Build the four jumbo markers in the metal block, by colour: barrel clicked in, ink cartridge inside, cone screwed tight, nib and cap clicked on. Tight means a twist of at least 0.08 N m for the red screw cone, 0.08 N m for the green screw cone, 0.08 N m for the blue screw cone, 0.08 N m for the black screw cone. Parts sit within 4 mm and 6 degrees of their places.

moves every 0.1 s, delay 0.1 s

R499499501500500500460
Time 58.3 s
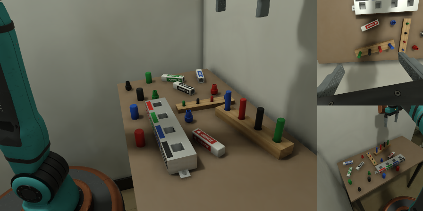C529 R537524370500600500462500592110

R497500508500497499460
R495501520501493498460
R491507538502485496460
R489515556504477493500
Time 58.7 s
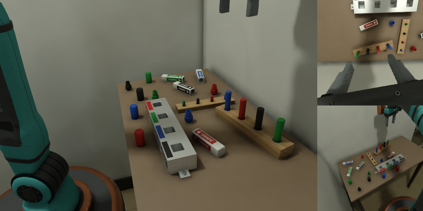C529 R536525374501600501458500591060

R487524567506470491500
R486529572508465490500
R486533572510461491500
R486535571511459491500
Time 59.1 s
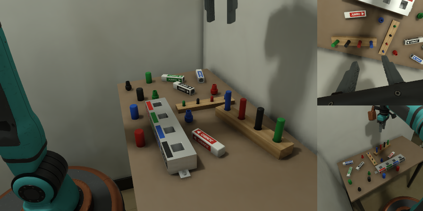C529 R533532395509599508430500572047

R486538569513457492500
R485540567514456493500
R484543564515456495500
R484546561515456497500
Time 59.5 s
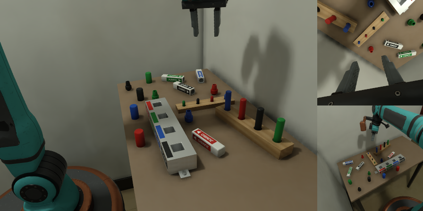C529 R528545417509596526405500531047

R485550558516456499500
R485554554515457501500
R485559549515458503500
R485563543514460504500
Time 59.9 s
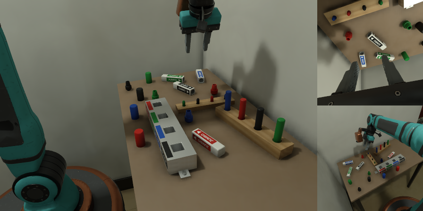C529 R523564437490590542403500478047

R487563534512464505500
R489561524510470505500
R492551514507477504500
R495540507505484503500
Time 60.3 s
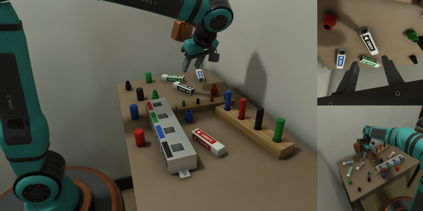C529 R520582446471584545415500447047

R497525503503490502500
hold
hold
hold
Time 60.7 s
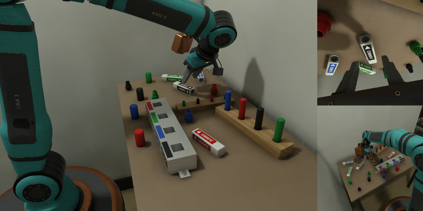C529 R519590447464582545422500437047

R499500500
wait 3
R498498500
hold
hold
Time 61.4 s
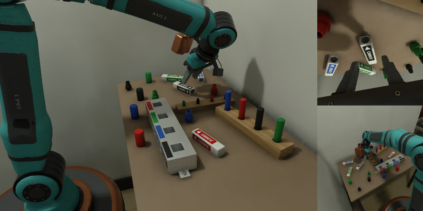C529 R519591447464582545422500438047

hold
R499501500
R500511500
R502523500500501500500
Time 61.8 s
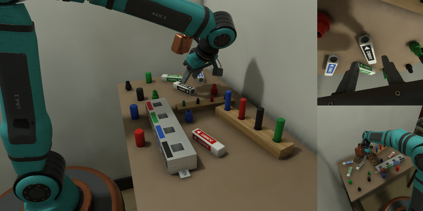C529 R519591447464582545422500438047

R502531500
R501531499
R499524499
R499516499
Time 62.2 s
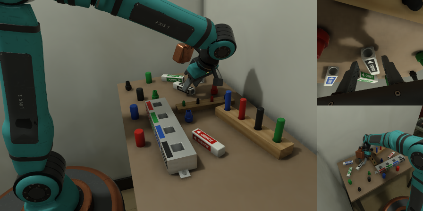C529 R520601447464582545421500438047

R499508500
R499503500500500499460
R499500500500500499460
R499499500500500500460
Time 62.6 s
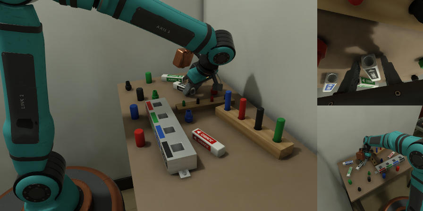C529 R520604447465582545421500438025

R499499500500500500475
R500498500
R500490500499503499500
R500480497497507498500
R499468488493519496500
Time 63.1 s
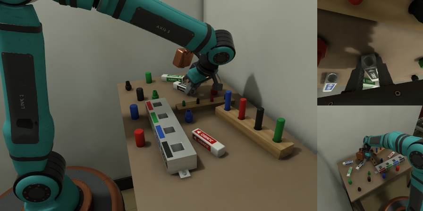C529 R520602447466582545420500439025

R499460477488530493500
R497459465484540493500
R497463458481545493500
R496470454480548496500
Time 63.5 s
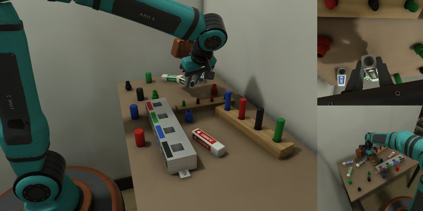C529 R519591439485590541405499469025

R495475452479549498500
R493479451478549501500
R492481451478549504500
R491483452479550507500
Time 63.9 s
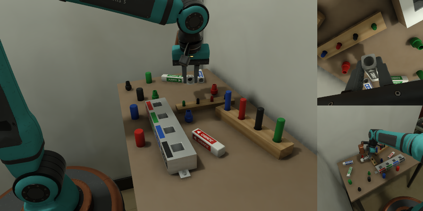C529 R518583424504598522403499523025

R489484452480550510500
R487485453481550513500
R486486454483550516500
R486487456486550518500
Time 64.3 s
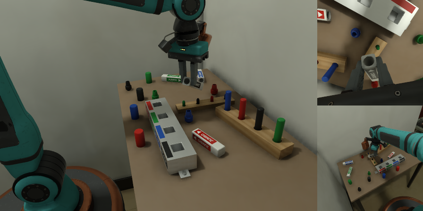C529 R515578409498600500430499571025

R485487457488550520500
R484487458491550522500
R484488459494550523500
R485489460498550523500
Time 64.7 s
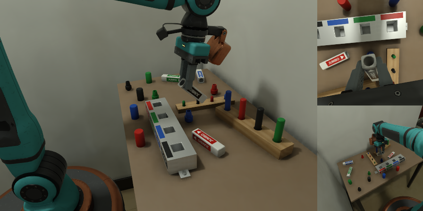C529 R511575397478597494472499596025

R485489461501550523500
R486489462505550523500
R487489462508550522500
R488490461511549521500
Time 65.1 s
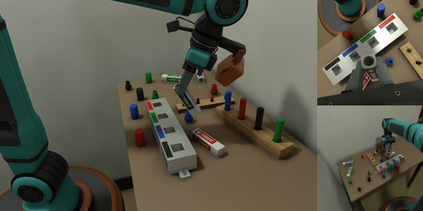C529 R505571383454587518535499594025

R489491460513548519500
R491493458515548516500
R492495456516546513500
R494499458515541510500
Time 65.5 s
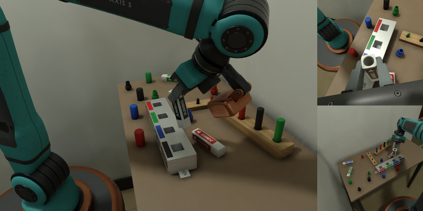C529 R502569369458572555579499561025

R495503463513534507500
R497507474510525504500
R498509483507517502500
R498507492504509501500
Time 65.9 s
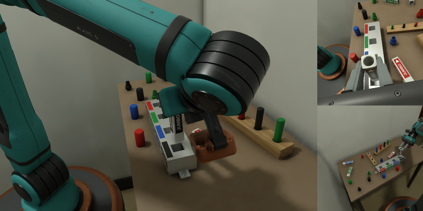C529 R501570359476561576595500530025

hold
hold
hold
hold
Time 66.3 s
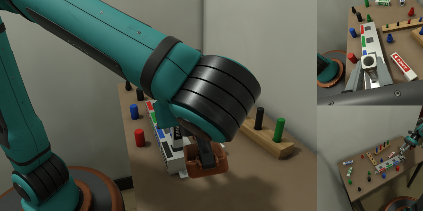C529 R501572357482558580597500522025

R499500500
R499502500
R499504500
R499505501
R499506501
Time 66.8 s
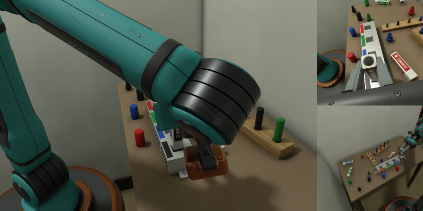C529 R501573357482558580597500522025

R499506501
R499506500
R499506500
R499507500
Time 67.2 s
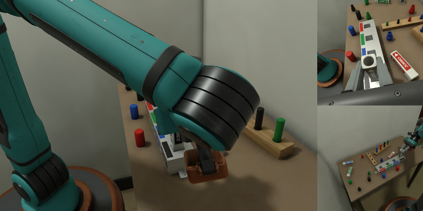C529 R501576357482558580597500522025

R499507501
R499507501
R498506500
R499507500
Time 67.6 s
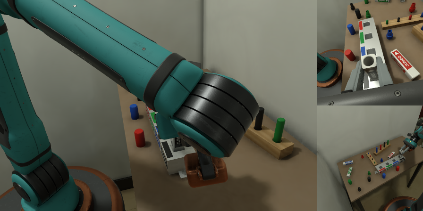C529 R501578357482557580597500522025

R499508500
R499509501
R499508501
R499509501
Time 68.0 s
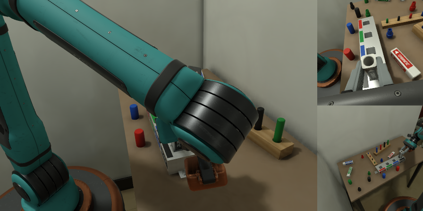C529 R501580357482557580597499522025

R499511501
R499512501
R499512501
R498512501
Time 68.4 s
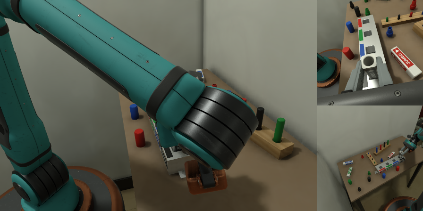C529 R501582356482556580597500522025

R498511501
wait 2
R499503501
R499500501499500500516
hold
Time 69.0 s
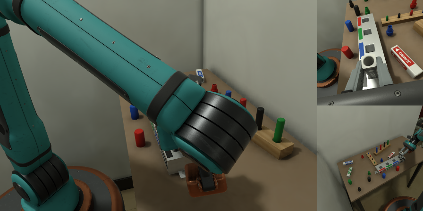C529 R501583356482556581597500522025

hold
hold
R498496500
R499490498
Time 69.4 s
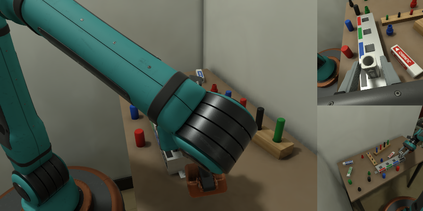C529 R501583357482557580597500522041

R500481497499500500505
R501470500497497499500
R503463508495492498500
R506469526489482496500
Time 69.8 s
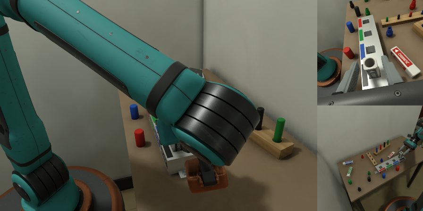C529 R502577356481558579597500524046

R509480543484473494500
R511492555481466490500
R512498558480462487500
R513502556480460484500
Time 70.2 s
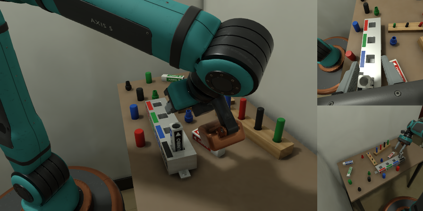C529 R505572369465573559586500551046

R514504554481459481500
R516505552483458478500
R517505551485458476500
R518505551488458474500
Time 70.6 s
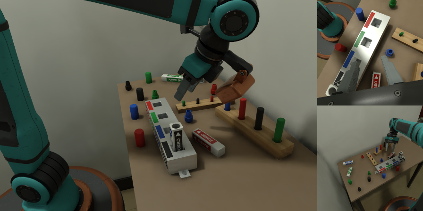C529 R509573384461588528558499581046

R519505552491457473500
R519505552495457472500
R520505553498457472500
R520506554502457471500
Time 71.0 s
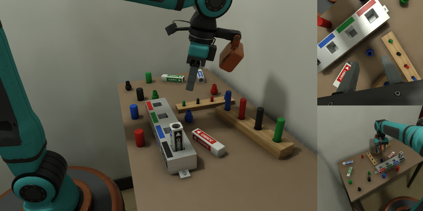C529 R516575403485599501507500600046

R520506556506456471500
R520506558509456472500
R519506560512457474500
R519506562515457475500
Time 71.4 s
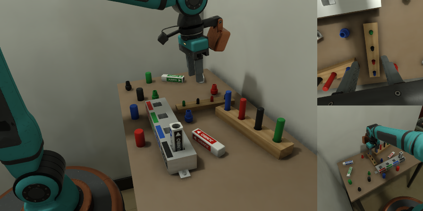C529 R522577419511599505464500593046

R517506563518457477500
R516507565521458480500
R516509565523459483500
R515510567525460486500
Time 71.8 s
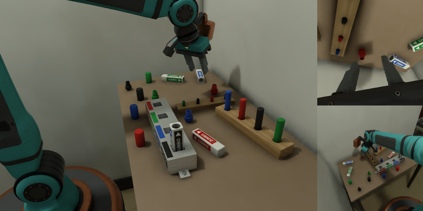C529 R529580443527590535421500561046

R514512567525461488500
R513514562524465491500
R511516554521471494500
R508516540516478497500
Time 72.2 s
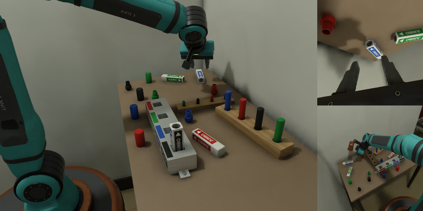C529 R533585464515574566402500522046

R504515526512485499500
R502510513508491500500
hold
R500501502
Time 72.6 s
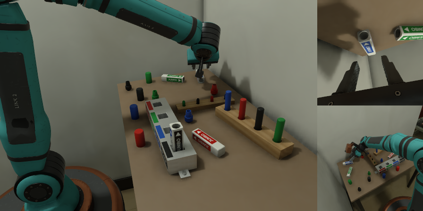C529 R535589473504565576400500505046

hold
hold
hold
R500512499
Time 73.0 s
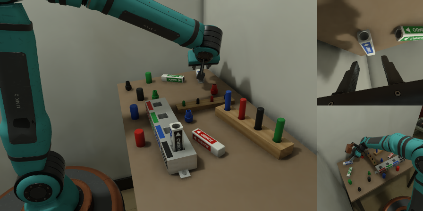C529 R535590473503564577400500504046

R500524498
R500533498
R500533499
R499526499
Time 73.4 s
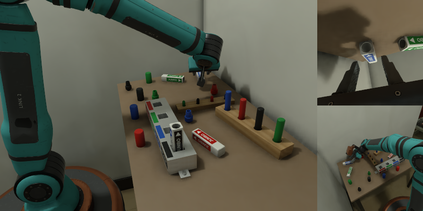C529 R535598473503564577400500504046

R499517499
hold
R499503500499500500460
R499501500499500500460
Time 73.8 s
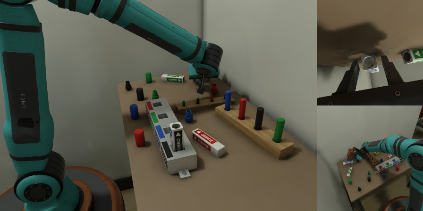C529 R535603472503564577400500504046

R499500500500500500460
R499499500500500500475
R499497500
R499489499498500500500
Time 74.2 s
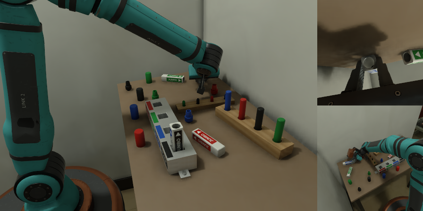C529 R535603473503564577400500504025

R498478496496499500500
R492464483490498500500
R486454469483497500500
R480452453476496500500
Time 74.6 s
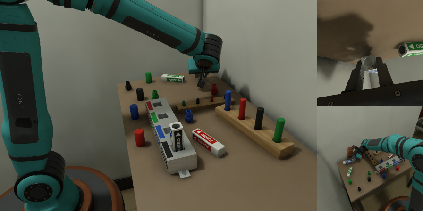C529 R533594468502571570400500503025

R477456442472496500500
R475464435469495500500
R473470431467495500500
R473474429466495499500
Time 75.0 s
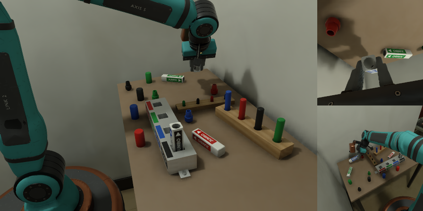C529 R525582449499589545400500497025

R472477428465495498500
R472479427464495498500
R472480427464494497500
R473482426464494497500
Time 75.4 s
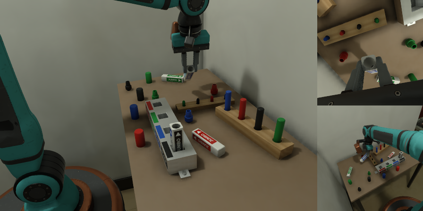C529 R517575426500600508400501491025

R473483426464494496500
R472485425465495496500
R472486424466495495500
R471488423467495495500
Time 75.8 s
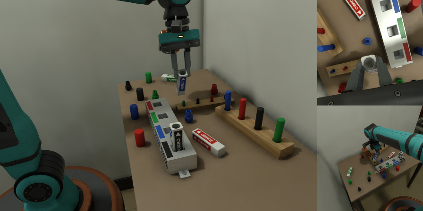C529 R509571405504597475401501485025

R472491424469495495500
R474497432474496496500
R478502444479496496500
R483507460485497497500
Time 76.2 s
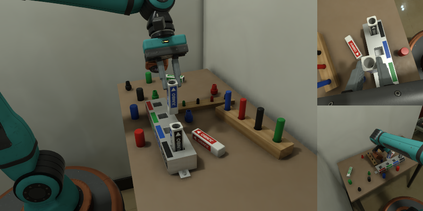C529 R501569382511583446402501480025

R489510475490498498500
R494509486
hold
hold
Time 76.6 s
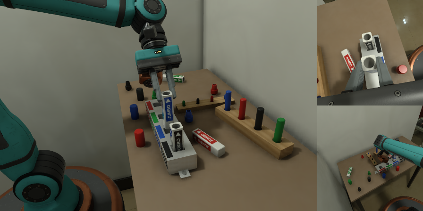C529 R498572373514577437402500478025

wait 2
R499500500
R499502500
R499504500
R499506499
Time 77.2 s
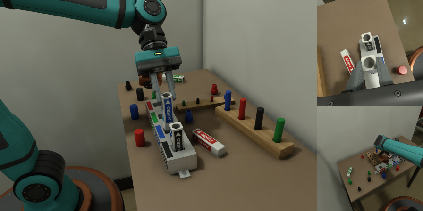C529 R497572373514577437402500478025

R499507499
R499507500
R499507500
R499507500
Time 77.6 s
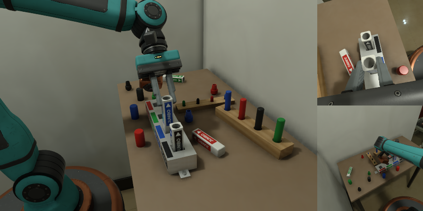C529 R498575373515577437402500478025

R499506500
R499506500
R499506500
R499507500
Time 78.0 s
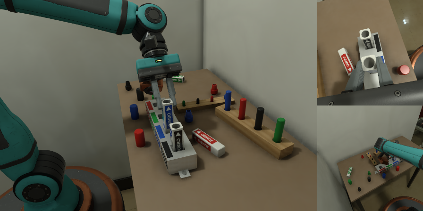C529 R498577373515577437402501478025

R499508500
R499509499
R499509499
R499509499
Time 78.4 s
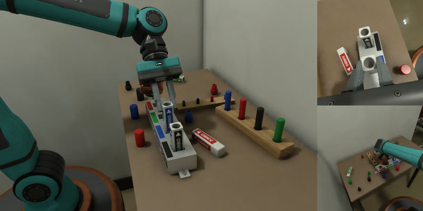C529 R498579373515576437402500478025

R499510499
R499512499
R499513499
R499513499
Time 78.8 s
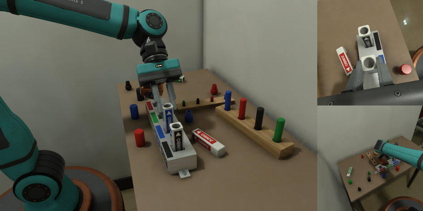C529 R498581373515576436402501478025

R499513499
R499512499
hold
hold
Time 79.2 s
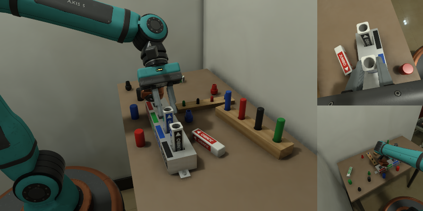C529 R498583373515576436402500478025

R499504499
R499501499501500501516
hold
R499500499
R499498499501500500500
